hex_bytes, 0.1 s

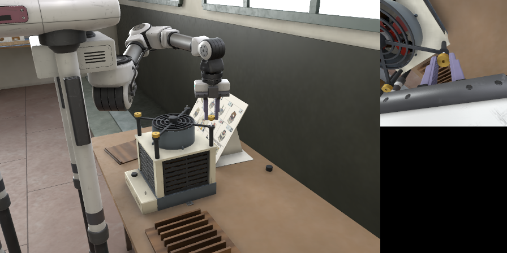R 63 414 1048, -1 100 0, 100 1 8, 23. Base. Camera 725, -1 40 92, 100 2 0

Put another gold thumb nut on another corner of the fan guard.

80A808827800800800DEE800800800
